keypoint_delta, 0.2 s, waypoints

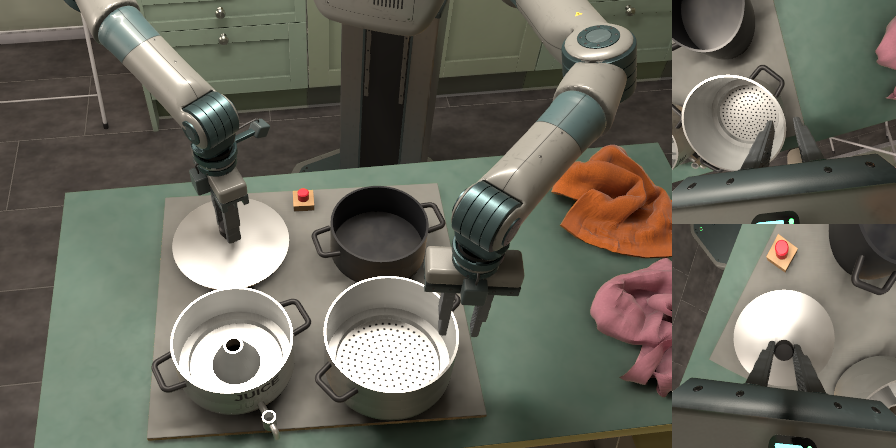R -183 1094 875, 1 100 0, 47 0 -88, 33. L 193 1018 626, 0 100 0, 100 0 -5, 36. Base. Camera 2016, 1 78 63, 100 -1 0

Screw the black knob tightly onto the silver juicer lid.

R500504500516500495485500504 L500500500 B500500500
